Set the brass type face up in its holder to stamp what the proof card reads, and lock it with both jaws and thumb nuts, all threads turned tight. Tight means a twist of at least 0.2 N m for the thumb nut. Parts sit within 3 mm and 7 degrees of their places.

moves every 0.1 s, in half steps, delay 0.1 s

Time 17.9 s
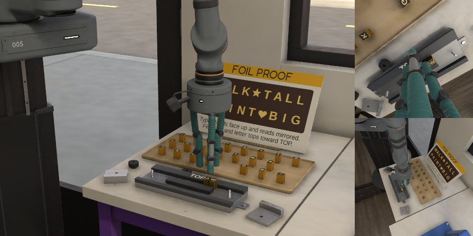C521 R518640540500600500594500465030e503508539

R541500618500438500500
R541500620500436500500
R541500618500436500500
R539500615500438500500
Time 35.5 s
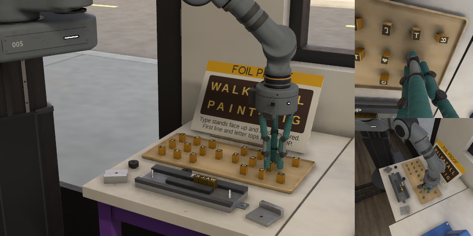C521 R559648555500600500592500539021e512538556

R500498500
R500484500
R500466500
R497452499500504500500
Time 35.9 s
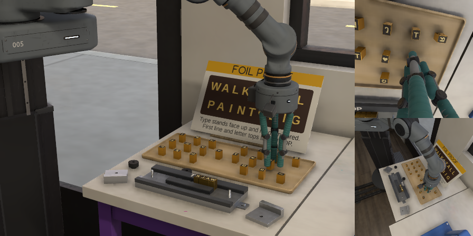C521 R559645556500600500592500539020e512536556

R492450497501510502500
R481468494501528502500
R468488489500550500500
R452498484500574500500
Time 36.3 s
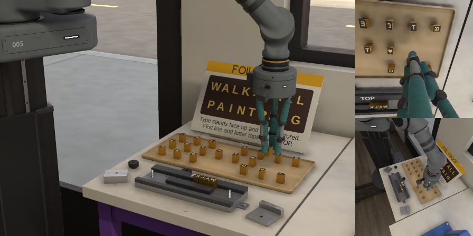C521 R556637554500600500597500523020e511526555

R441500480503592501500
R434500479503600501500
R434500479501602502500
R434500479501602502500
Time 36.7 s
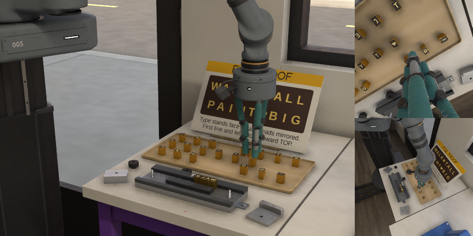C521 R543637550501600500589499455020e508516551

R434500479501602502500
R436500478501602502500
R435502476501602502500
R436502478501600502500
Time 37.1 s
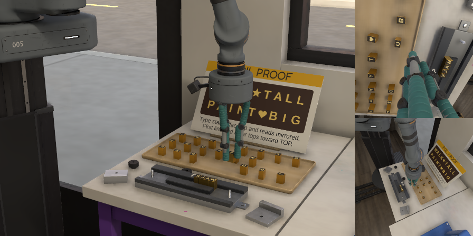C521 R529637545501600500532499405020e505509547

R434500479501602502500
R434500479501602502500
R436500478501600502500
R440500478501594502500
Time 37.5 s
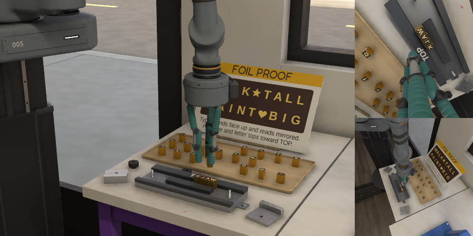C521 R514637541500600500457500410020e503505542

R446504480500584500500e503494479
R463510485500562500500
R483518493499538503500
R496520493499518503500
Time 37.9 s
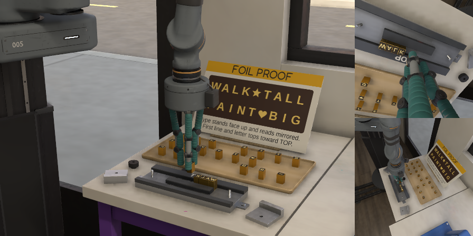C521 R505638537500600500416500446020e503504537

R504516494
R503508496
R502502499499500498500
hold
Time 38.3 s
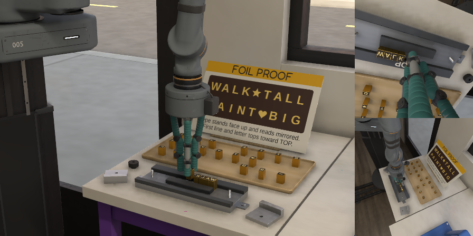C521 R505641536499600500413499451020e504508536

hold
hold
R502504499500498500500
R505508497
R505510497500498500500
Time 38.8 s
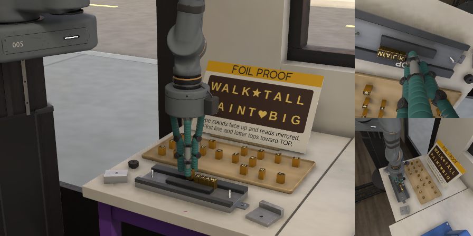C521 R505642535500600500413500450020e504508536

R504510498
R504510498
R504508498
R502506499
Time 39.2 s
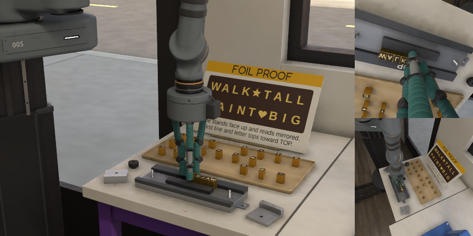C521 R506644535500600500414499449020e505510536

hold
R500502500
hold
hold
R500502500500500500510
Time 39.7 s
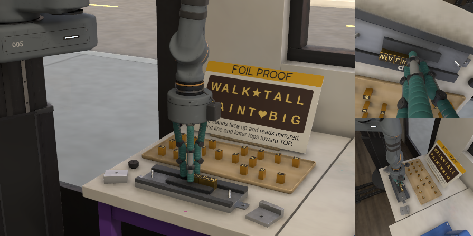C521 R506645535500600500414500449020e505511535

R500502500500500500506
hold
hold
hold
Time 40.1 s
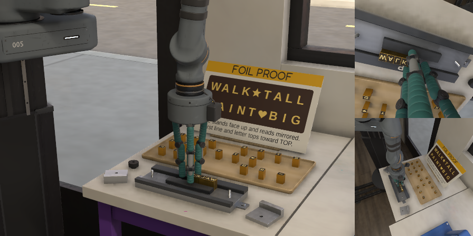C521 R506645535500600500414500449026e505511535

hold
R500486500
R500472500500498500503
R501474502500496500500
R504484504500490500500
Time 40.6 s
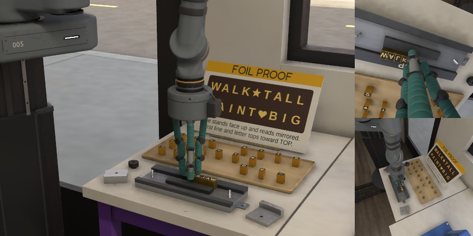C521 R506642535500600500414500449027e504508536

R515494517500472500500
R525498532500450500500
R536500547500424500500
R545500556500406500500
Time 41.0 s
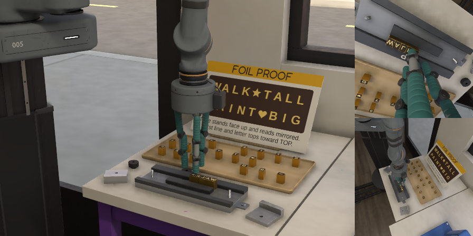C521 R509640539500600500427500431030e504506540

R548500561498400501500
R550500560500398500500
R550500560500398500500
R548500561500398500500
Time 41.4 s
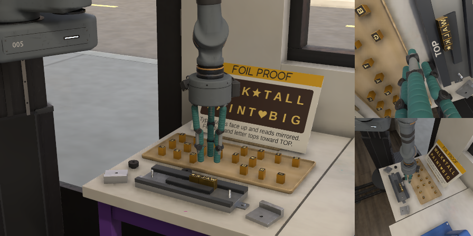C521 R520640551500600500493500400029e507508552

R548500561500400500500
R547500559500402500500
R540504549502416499500
R529510537502436499500
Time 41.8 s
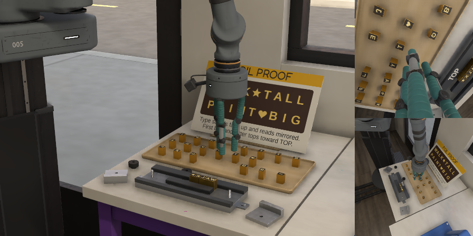C521 R530640565499600499565500424029e508511563

R519514520499464498500
R509512509499484498500
R504506503
R500502500
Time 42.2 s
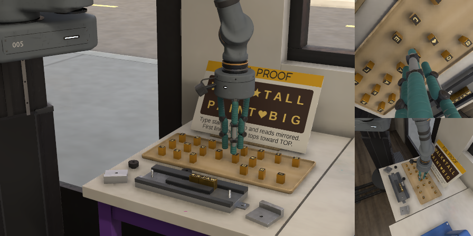C521 R535642570500600499586500448029e509515567

hold
hold
R500508500
R499518498
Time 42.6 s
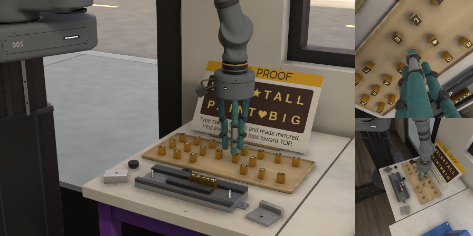C521 R535643570500600500586500449029e509515567

R499522498
R500522500500500500487
R500514500
R500506500
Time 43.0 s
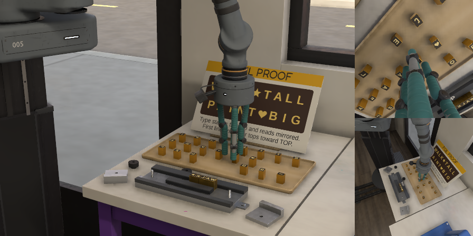C521 R535647570500600500586500449029e510519567

hold
hold
hold
hold
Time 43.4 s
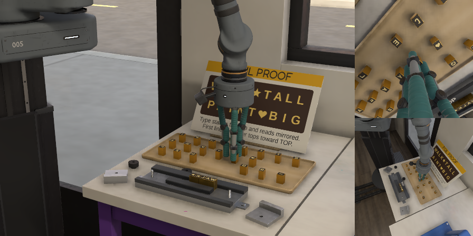C521 R535648570500600500586500449020e510520567

R500484500500500500506
R500464500
R499452498
R492452493501500502500
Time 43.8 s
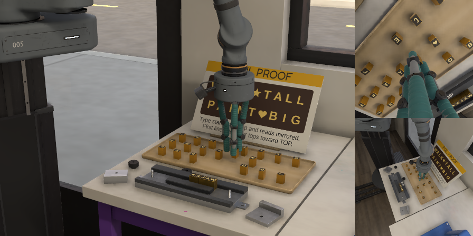C521 R535643570501600500586499449020e509516566

R476470478
R458490460
R440500442
R427500429
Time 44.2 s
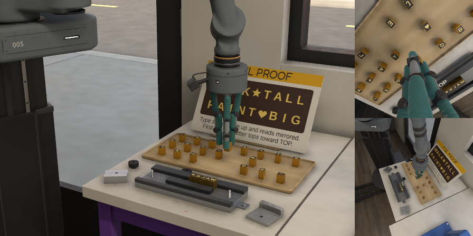C521 R528637564500600500586500449021e506508562

R421500425
R420502424
R425502430
R433502437
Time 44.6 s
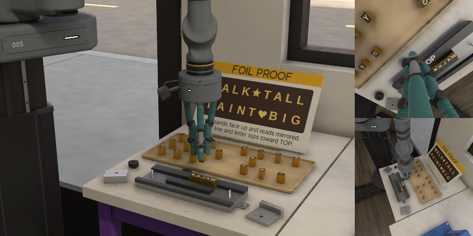C521 R511637547501600500586500449021e503505549

R455510453
R477518467
R496518482
R505514493
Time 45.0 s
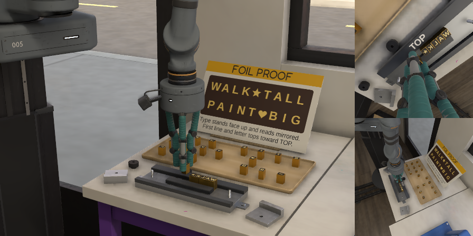C521 R502640537500600500586500449020e500506538

R502510499
hold
hold
hold
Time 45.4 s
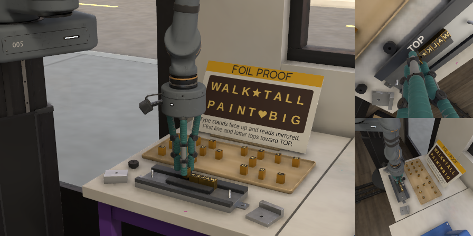C521 R503642537500600500586500449020e501508537

R502500499
R501504497
R503508496
R503510496
R503510496
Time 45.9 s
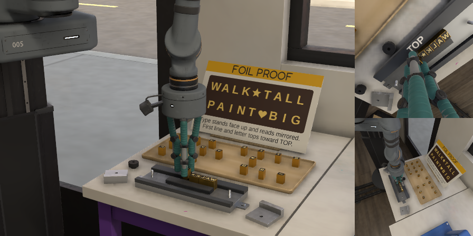C521 R503642537500600500586500449020e501509537

R504510498
R504508498
R502504499
R500502500
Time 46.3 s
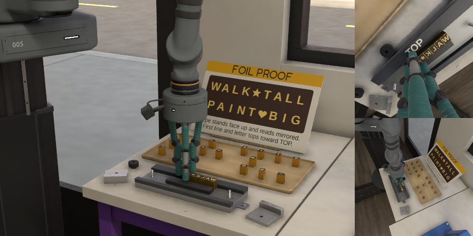C521 R504645536500600500586500449020e502511536

hold
hold
R500500500500498500510
R500500500500498500506
